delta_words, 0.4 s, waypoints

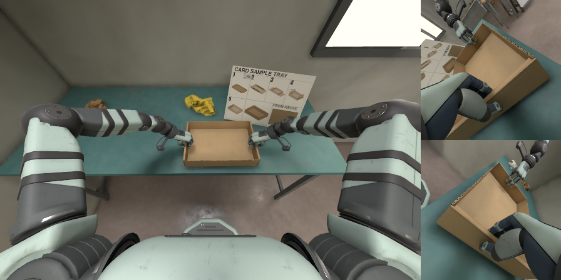R 224 614 383, 0 100 -1, -99 0 17, 4, tips 12 29 103, 17 44 105, 4 47 104, -11 50 102. L -120 614 387, 1 100 0, -99 1 -17, 4, tips 13 -28 104, 18 -43 104, 3 -45 105, -11 -48 101. Base. Head 0 55. Camera 1465, 0 82 57, 100 0 0

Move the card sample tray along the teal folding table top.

R left 1 down 9 away 1 tipaway 0 close 4t508538475i499479488m500490495r501492497 L right 2 down 9 away 1 tipaway 0 close 4t507461476i498520488m502517489r501504499 B500500500
